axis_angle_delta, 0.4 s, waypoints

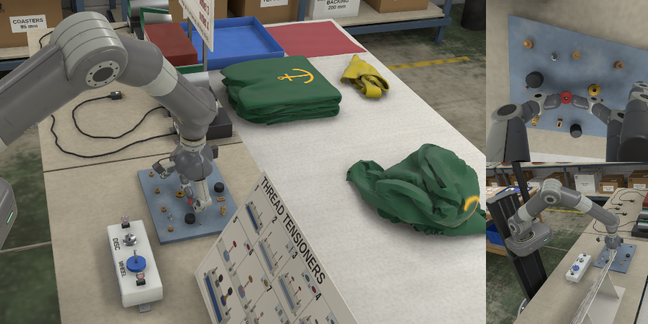R 509 365 899, -1 3 -100, -49 87 3, 15, tips 0 -22 157, 30 118 163, 0 17 160, -30 116 164. Base. Camera 604 -798 1872, 2 81 -59, 100 1 5

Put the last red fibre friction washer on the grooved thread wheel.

position: -2.2 -5.3 3.1; rotation: -0.05 0.01 1.00 9.5; gripper: 0.1; thumb: 0.0 0.4 -0.1; index: 0.0 -0.1 0.0; middle: 0.0 -0.9 -0.4; ring: 0.0 0.1 -0.1
base: 0.0 0.0 0.0
